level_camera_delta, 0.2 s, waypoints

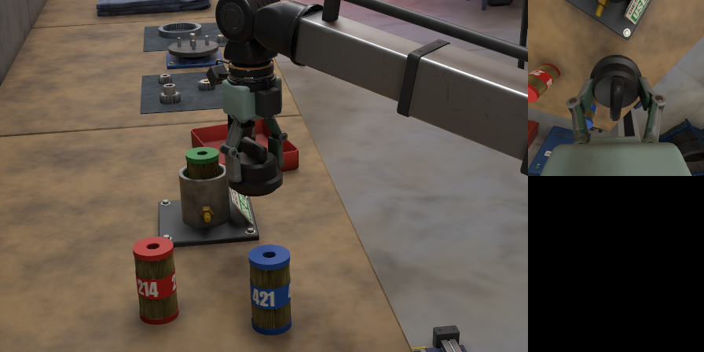R -30 496 1178, 0 100 0, 79 0 62, 66. Base. Camera 646, -1 40 92, 100 3 0

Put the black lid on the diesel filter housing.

R462470552500502500490 B500500500
